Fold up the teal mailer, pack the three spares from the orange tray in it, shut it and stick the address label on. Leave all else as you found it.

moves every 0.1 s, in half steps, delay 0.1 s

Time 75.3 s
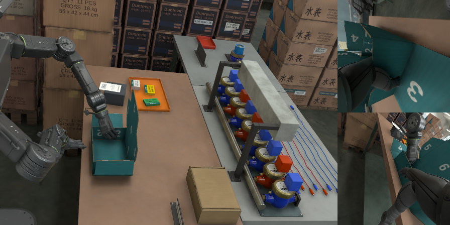C534 R440795569501600500551499586081t512469589i518610590m503611591r489611588l474606568e430724479 L481805624554582521488484598000t511470605i517459603m504460605r489461602l477460592e409725678

R533460360501468502500e415416404
R536460360501470502500e407440414
R545462367500468500500e412466430
R556466374500464500500l500500501
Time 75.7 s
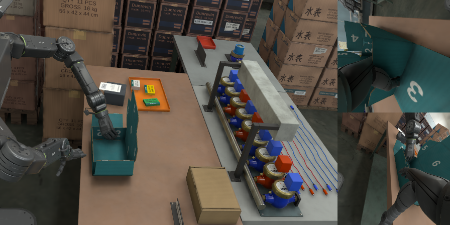C534 R445789547500600499535501594081t512469589i518610590m503611591r489611588l474605569e417710463 L481805624554582521488484598000t511470605i517459603m504460605r489461602l477460592e409725678

R572476385500458500500
R590482395503452501500l501500500
R605490412503452501500
R614496430504454500500l500500499
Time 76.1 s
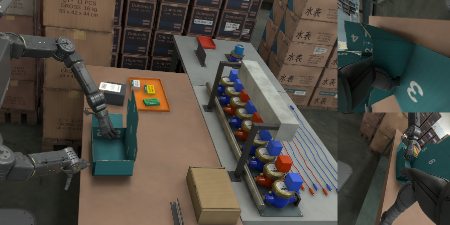C534 R455785527500600498515502599081t512469589i518610590m503611591r489611588l474605570e409709457 L481805624554582521488483598000t511470605i517459603m504460605r489461602l477460592e409725678

R621504463503464498500
R625512493502474499500e594524580
R624518529l500499501e600526598
R616522555e594528607
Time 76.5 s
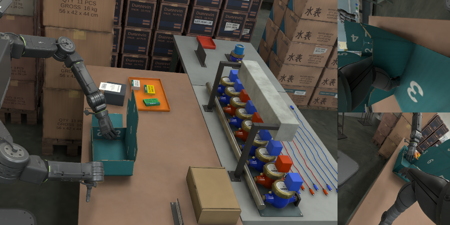C534 R474786519500600501494499600081t512469589i518610590m503611591r489611588l474605569e419712464 L481805624554582521488483598000t511470605i517460603m504460605r489461602l477460592e409725678

R583516555e572526587
R546512537e541514555
R519504519
hold
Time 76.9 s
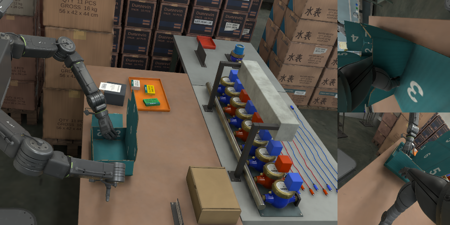C534 R489789526499600501491499600081t512469589i518610590m503611591r489611588l474604570e431715477 L481805624554582521488483598000t511470605i517460603m504460605r489461602l477460592e409725679

hold
hold
hold
hold
hold
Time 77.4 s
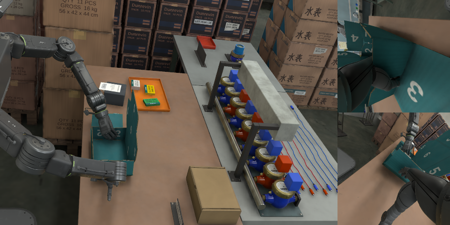C534 R489789526500600500491500600081t512469589i518610590m503611591r489611588l474604570e432715478 L481805624554582521488483598000t511470605i517460603m504460605r489461602l477460592e409725678

R498498501
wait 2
R491492520t500505504i500495504m500494504r500495504l501498504
R487486536
R485482544m500495504r500495504
R489482542i500496504m500495504r500496504l501496504
R490480544t500501501m500496503r500496504l501496504
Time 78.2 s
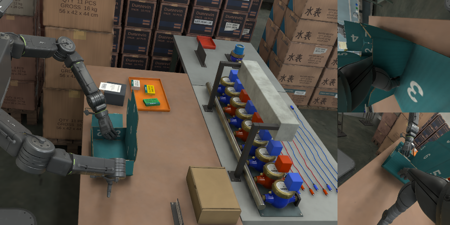C534 R488787530500600500491500600081t512473593i518605593m503605595r489606592l475602574e432714478 L481805624554582521488483598000t511470605i517460603m504460605r489461602l477460592e409725679

R491478546t500502502i500495504m500495504r500495504l501496504
R490476553t500503502i500494504m500495503r500494504l501496503
R489474558t500504503i500494504m500495503r500493504l500496504
R488474564i500494503m500495503r500494504l500496504e516482523
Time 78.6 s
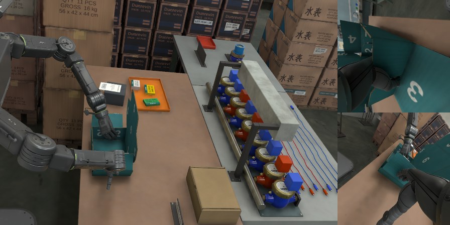C534 R487784537500600500491500600081t512475595i518599598m503599600r489600597l476597579e433713479 L481805624554582521488483598000t511470605i517460603m504460605r489461602l477460592e409725678

R487476567t500504502i500494503m500495503r500494503l500495504e519484526
R488480568t500504502i500495503m500495503r500494503e518482529
R486486569t500504503m500495503r500494502l500495504e520488532
R486490569t500504503i500496502m500495502r500495501l500495503
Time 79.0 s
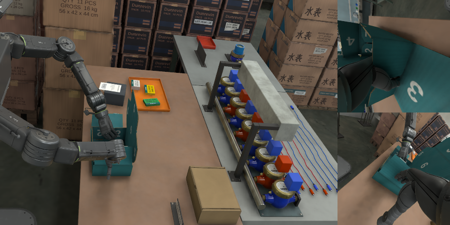C534 R485781547500600500491500600081t512481598i517591603m503593603r490592601l476591583e435710483 L481805624554582521488483598000t511470605i517460603m504460605r489461602l477460592e409725679

R485498568t500504502i500496501m500495501r500495500
R488508561t500507503i500497501m500495500r500495500
R491518550t500506503i500495500m500496500r500495500
R501526539500498500500i500495500m500495500r500495500
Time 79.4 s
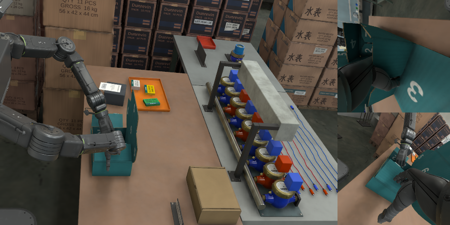C534 R484780557500600500491500600081t512486601i517585605m504585605r490585602l476586586e438709488 L481805624554582521488483598000t511470605i517460603m504460605r489461602l477460592e409725679

R509528530500494500500t500504502m500495500r500495500
R516528523500492500500t500504501i500496500m500495500r500495500
R518528522500492500500t500504501i500495500m499495500r500495500l500502499
R518530517t500505501m499495500r500495500l500504498
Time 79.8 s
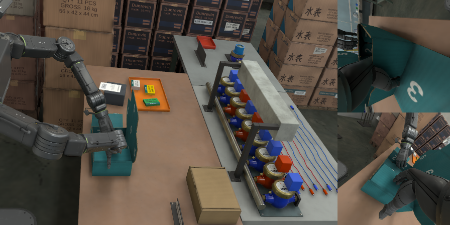C534 R484784562500600500489500599075t512491604i517579605m504578605r490579602l476586586e440712493 L481805624554582521488483598000t511470605i517459603m504460605r489461602l477460592e409725679

R517532516499496498500t500505500i500496500m499495500r500495500
R516534511t500499500i500496500m500495501r500495500
R515536509t500503500i500496500m500495501r500495500
R514536508t500504500i500496500m500495500r500495500e504522530
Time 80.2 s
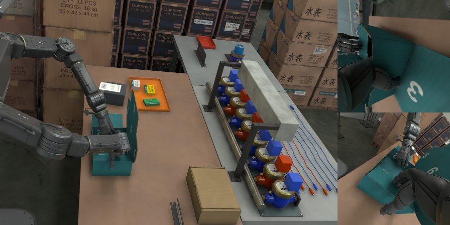C534 R487788565500600500486500599064t512496605i517574605m503572605r490572602l476590584e441716498 L481805624554582521488484598000t511470605i517459603m504460605r489461602l477460592e409725679

R514534503500500500500t500504500i500495500m500501500r500495500
R514532503t500503500i500495500m500502500r500495500
R513530502499500498500t500503500i500495500r500495500
R512528500499500494500i500501500r499500500
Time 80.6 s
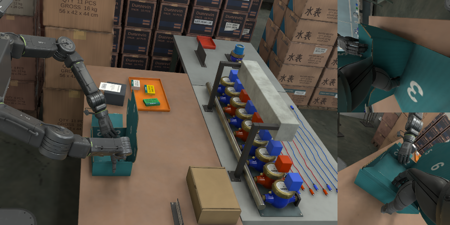C534 R490793566500600500486500599057t512500605i517569605m504571605r490567602l476590584e442720502 L481805624554582521488484598000t511470605i517459603m504460605r489461602l477460592e409725679

R511524498498500492500t500503500r500502500
R508518498498500492500t500503500r500502500
hold
Rt500503500
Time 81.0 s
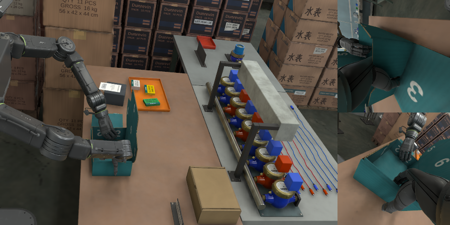C534 R492797566503600500486501599054t512504605i517570605m504571605r490567602l476590584e442722504 L481805624554582521488484598000t511470605i517459603m504460605r489461602l477460592e409725679

hold
Rt500503500
Rt500503500
hold
Rt500503500
hold
Rt500503500
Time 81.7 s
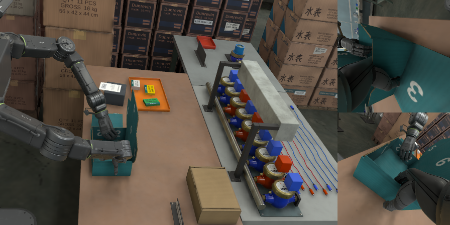C534 R492798566504600499486501599049t513509605i517570605m504571605r490567602l476590584e442722504 L481805624554582521488484598000t511470605i517459603m504460605r489461602l477460592e409725679

Rt500503500
hold
Rt500503500
R500504500498500497500t500503500
hold
Rt500503500
Rt500503500
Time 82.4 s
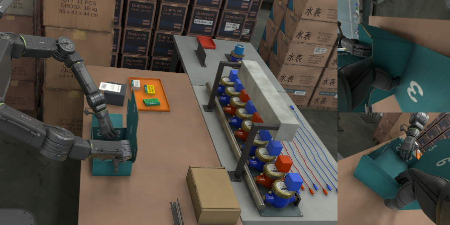C534 R492798566505600499486502599044t513514605i517570605m504571605r490567602l476590584e442722504 L481805624554582521488484598000t511470605i517459603m504460605r489461602l477460592e409725679

R500500500497502499500t500504500
hold
R500500500t500504500
R500500500500500500500t500504500
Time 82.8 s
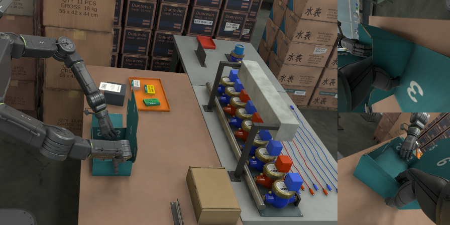C534 R492798566506600498486503599040t513518605i517570605m504571605r490568602l476590584e442722504 L481805624554582521488484598000t511470605i517459603m504460605r489461602l477460592e409725679

Rt500504500
R499504498t500504500
R499510498499498498500t500504500
R500516500
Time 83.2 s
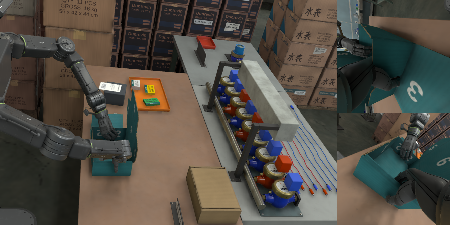C534 R492798566506600498486503599035t513523605i517570605m504571605r490568602l476590584e442722504 L481805624554582521488484598000t511470605i517459603m504460605r489461602l477460592e409725679

R502518499t500503500
R502520499499498498500
R501522497t501513496i500493500m500496500r500498500l500498502
R501524497497498499500t502525489i500485498m500492499r500496500l500497502 L497514502502500496500
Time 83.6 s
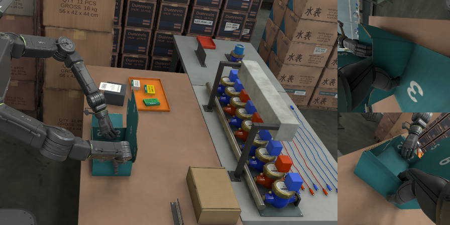C534 R493800566507600498485503599033t513525605i517571605m504571605r490568602l476590584e442724505 L481805624554582521488484598000t511470605i517459603m504460605r489461602l477460592e409725678

R499524498497498499500t504532483i500480497m500490498r500495500
R498526501497496499500t503529485r500494499
R499526506m500494499r500494499l500499501 L498514504
R498522508496494498500r500496500l500498501
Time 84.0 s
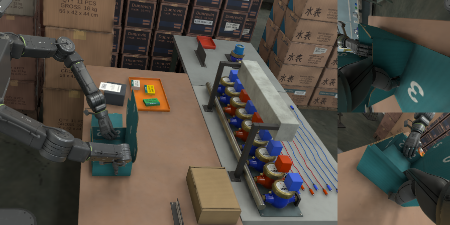C534 R493803564507600497484504599017t513534601i518563605m504564604r490564602l476587586e442725506 L481805624554582521487483598000t511470605i517460603m504460605r489462602l477460592e409725678

R498514508492490495500
R500506507489486493500r500502501l500501500
R500500507490484492500r500503501l500502499e507486515
R500500507491488494500
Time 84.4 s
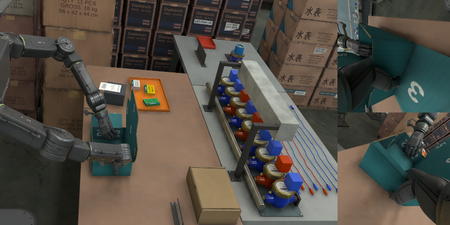C534 R493803564510599495480507598012t513536600i518560605m504561604r490561602l476586587e442726507 L481805624554581521487483598000t512470605i517460603m504460605r489462602l477460592e409725678

Rr500501500l500498501
R498502508r500499499
Ri499489497l501500500
Rr500499500l500502499
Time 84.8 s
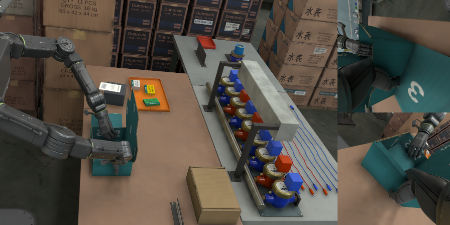C534 R494803564513599492476511596012t514537601i518561605m504561604r490563602l476585587e443724508 L481805624554582521487483598000t512470605i517459603m504460605r489462602l477460592e409725678

Rr500499500
Rl500499501 Lt503480493m500504498
Rr500501500 Lt501490497i500502499m500502499r500501500
Lt500500499i500499500m500499500r500499500
Lt500501500l500499500
Rr500499500l500501499 Lt500501500i500498501m500498500r500498500l500498500
Rt502523488i500486497m500496499r500496500 Li500496501m500497500r500497500l500497500
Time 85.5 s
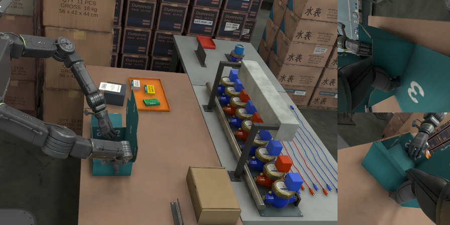C534 R494803564513599492476511596011t514537601i517561605m504561604r490563602l476585587e443724508 L481805624554582521487483598001t511473605i517460602m504459605r489461602l477460592e409725679

Rl500502499 Lt500501499i500494501m500496500r500496500l500496500
Rr500496499l500503498 Lt501506499i500485502m500489500r500489500l499487500
Rt502523487i500486496r500498500 Lt502506499i501481503m500489500r500485501l500485500
Rr500499500l500498501 Lt502506499i501478503m500491500r500489500l500489500
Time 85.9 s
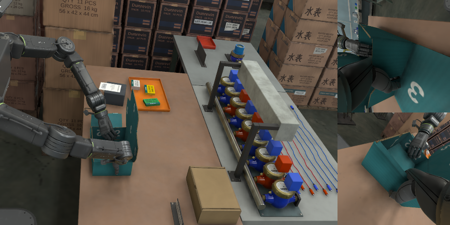C534 R494803564513599492476511596010t514537601i517560605m504560604r490559602l476588586e443723508 L481805624554582521487483598008t511476605i517457602m504454605r489456602l476454592e409725678

Rl500497502 Li502478504r500494500l501495500
Rr500501500l500497502 Li502477504m499498500
Rl500498501 Lt500499501i502485505
Rr499500500l500498501 L498484501494498506500t500495500i501490504r500503500l500504500
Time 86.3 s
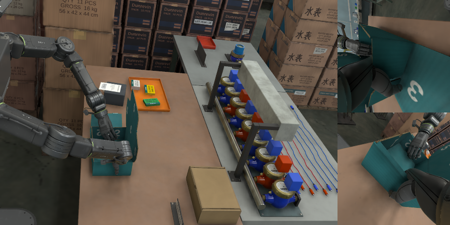C534 R494803564513599492476511596010t514537601i518560605m504560604r490559602l477584588e443723508 L481805624554581521487483598021t513481604i517451601m504445605r489445602l477443592e408725679

Rr500499500 L496440500487494520500t500486498i500495503m500503500
L492400495479488531500t501479494i500500501m500505499r500503500
Rt502521488i499484496m500495499r500495499l500499501 L487374487473482540500t501482494i500507498r500500501l500499500
Rm500494499r500495499 L480380468470472542500t499508502i500498501m500497500r500497500l500496500
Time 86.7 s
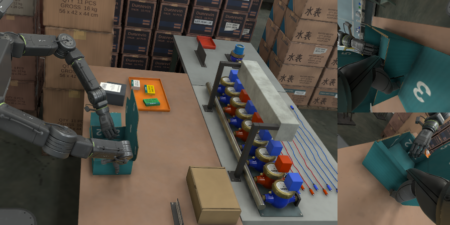C534 R494803565513599492475511596007t514541600i518560605m504561604r490560602l477582589e443723508 L481799624547586519486487598010t513469602i517447604m503447605r489447602l477446592e409720680

Rl500498501 L477400448466462544500t498515505i500495502
Ri500484495m500494498r501495499l500498501 L479426431466452544500t499516504m500496501
Rt502520489i500484495l500498501 L479448421466444544500t500506501r500499500e528472473
Rl500498501 L480462411467440542500t500501500e532468468
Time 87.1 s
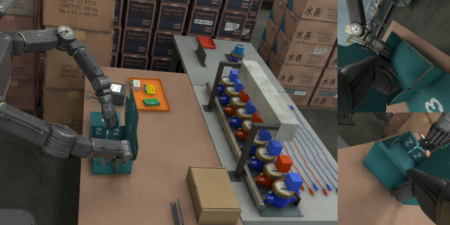C534 R494803565513599492475511596005t513542600i517559605m503559604r489558602l477579590e443723508 L477783618524597509470498595020t512477605i517444605m503445605r489445602l477443592e409712681

Rl500498501 L482470406469436538500e536466464
Rr500495499l500498501 L484480397471432530500t500499500e538478458
L486486389476428522500t500499500e541490449
Rt503520488l500498501 L489496380478424514500
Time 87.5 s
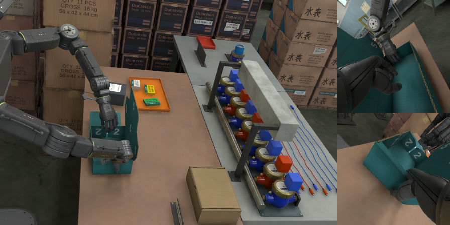C534 R494803565513599491475512596004t513542601i517559605m503559604r490558602l476577591e443723508 L474778604502600497440503580021t512478605i517444606m503444605r489444602l477442592e414707676

L494498372479420508500
L496500368482418504500
L501500368482416502500
L505508370483422499500e543572387
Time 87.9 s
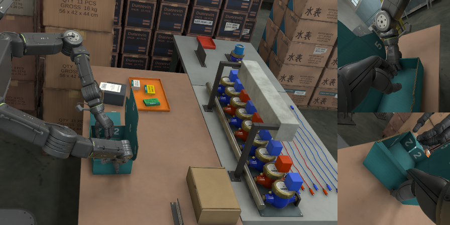C534 R494803565513599491475512596004t513542601i517559605m503559604r490558602l476575592e443723508 L472778585498599487413504550021t513477605i517444606m503444605r489444602l477442592e421712666

L509522374486432499500e539566373
L509526400490450499500e527550392
L505520436
hold
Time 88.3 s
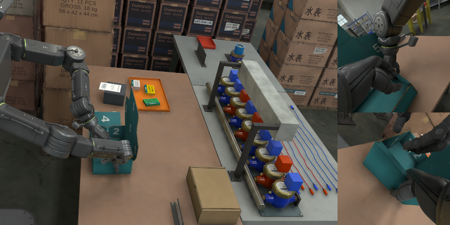C534 R494803565513599491475512596004t513542601i517559605m503559604r490558602l476575592e443723508 L474780565503598480401506514021t513477605i517444606m503444605r489444602l477442592e427722648

hold
hold
hold
hold
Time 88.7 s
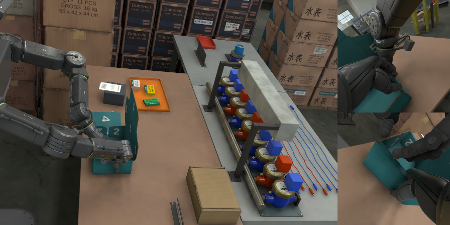C534 R494803565513599491475512596004t513542601i517559605m503559604r490558602l476575592e443723508 L474781561505598479401506508021t513477605i517444606m503444605r489444602l477442592e428724644

hold
L499502503
hold
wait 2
L498500501
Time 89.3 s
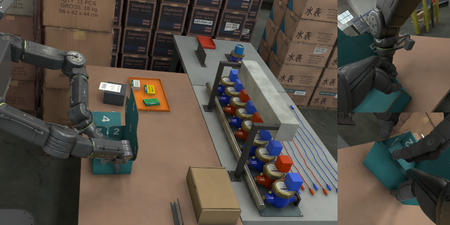C534 R494803565513599491475512596004t513542601i517559605m503559604r490558602l476575592e443723508 L474782561505598479401506508021t513477605i517444606m503444605r489444602l477442592e428724644

Rt502515491i500488497m500496499r500496499 L497504507499498498500
Rt501512494i500490498m500497499r500497499 L496510509497496499500
Rt501509495 L496518509
Rt501508497i500491498m501498500 L497522507
Rt500506497i500492498 L498526504500498500500
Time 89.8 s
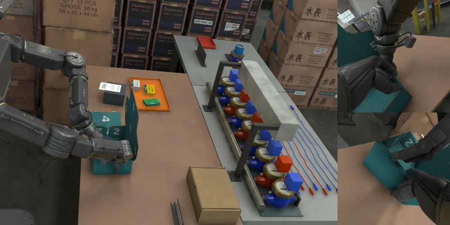C534 R494803565513599491475512596005t513542601i517559605m503560604r489558602l476575592e443723508 L474783563505597478400507506021t513477605i517444606m503444605r489444602l477442592e427725645

L498528501
Rt500507497r500498500 L497532499
L497538499t500499500
Rt501506498i500493498
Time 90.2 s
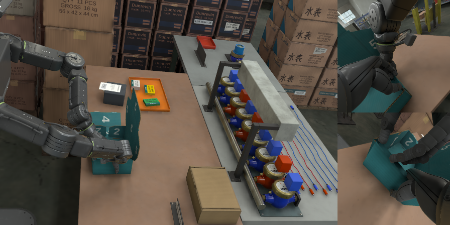C534 R493803565513599491476512596006t512541601i517559605m504559605r489558602l476575592e443724508 L474785563506597478400507506021t513477604i517444606m503444604r489444602l477442592e427726645

Rr500497499 L500536500m500501502
hold
Rt502507497
Ri500494499r500498500 L499534498
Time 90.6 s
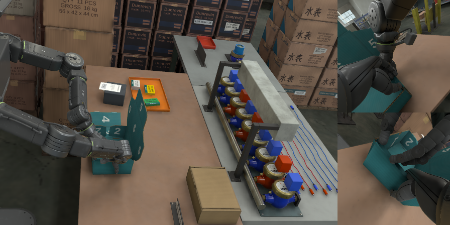C534 R493803565513599491476512596006t512540602i517559605m504559605r489558602l476575592e443724509 L474785563506597478400507506021t513477604i517444606m504444604r489444602l477442592e427727645

Rm499499499 Lt499499501m499501503
hold
Rt503507497
hold
